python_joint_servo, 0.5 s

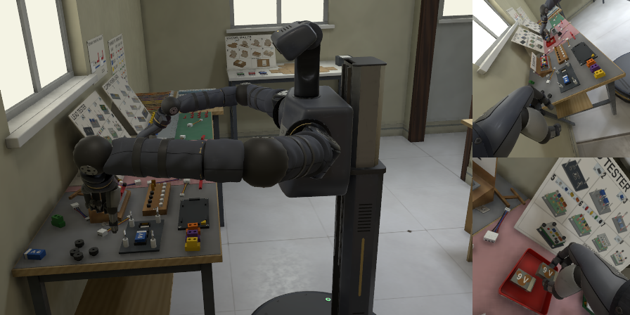R joints 82 70 -84 94 -111 56 -149, 597 -408 50, 0 -1 -100, 100 -2 0, 11, tips 15 29 124, 15 65 125, 7 45 63, -10 43 56, -22 42 51. L joints 125 61 -124 74 -40 78 111, 538 376 184, 0 0 -100, -26 96 0, 19, tips 15 -24 124, 15 -71 125, 7 -43 74, -10 -40 66, -21 -39 60. Torso joints 531. Base. Camera 273 1281 659, -1 -94 -35, -100 3 -4
right.servo_j([1.433, 1.219, -1.469, 1.639, -1.937, 0.976, -2.607])
right.gripper.move(0.011)
right.move_thumb(0.015, 0.029, 0.124)
right.move_index(0.015, 0.065, 0.125)
right.move_middle(0.007, 0.045, 0.063)
right.move_ring(-0.010, 0.043, 0.056)
right.move_little(-0.022, 0.042, 0.051)
left.servo_j([2.190, 1.073, -2.167, 1.299, -0.690, 1.362, 1.931])
left.gripper.move(0.019)
left.move_thumb(0.015, -0.024, 0.124)
left.move_index(0.015, -0.071, 0.125)
left.move_middle(0.007, -0.043, 0.074)
left.move_ring(-0.010, -0.040, 0.066)
left.move_little(-0.021, -0.039, 0.060)
torso.move(0.531)
base.move(0.000, 0.000, 0.000)

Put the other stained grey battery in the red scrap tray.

right.servo_j([1.380, 1.216, -1.486, 1.635, -1.975, 0.912, -2.584])
right.gripper.move(0.000)
right.move_thumb(0.015, 0.032, 0.123)
right.move_index(0.015, 0.061, 0.124)
right.move_little(-0.022, 0.041, 0.051)
left.servo_j([2.191, 1.074, -2.167, 1.300, -0.691, 1.362, 1.931])
left.gripper.move(0.018)
left.move_index(0.015, -0.070, 0.125)
left.move_ring(-0.010, -0.040, 0.065)
